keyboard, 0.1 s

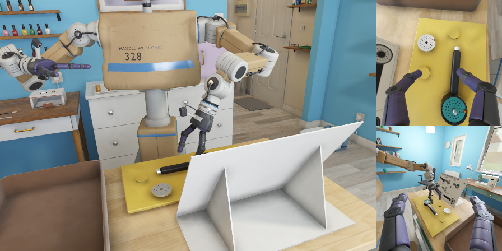R -377 144 842, 95 7 -30, -30 -3 -95, 126, tips 0 -74 146, 0 74 147. L -20 405 743, -44 87 -21, -44 -1 90, 72, tips 0 44 146, 0 -44 147. Base. Camera 501, -1 38 92, 100 4 0

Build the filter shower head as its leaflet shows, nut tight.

L> a16 f1 s17 k1 q7 x1
